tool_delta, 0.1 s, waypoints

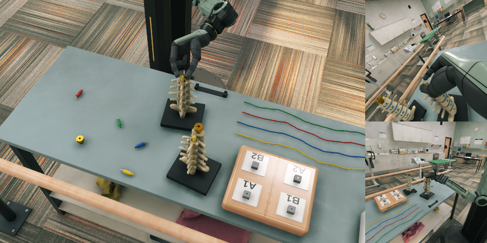R 5 847 818, -10 40 -91, -99 2 11, 5, tips 20 39 148, 21 73 150, 8 53 82, -13 50 74. Base. Camera 1097, 0 81 59, 100 -1 0

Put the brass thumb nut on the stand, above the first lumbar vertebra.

R507500497500500500501t500500500i500500500m500499506r500499504 B500500500
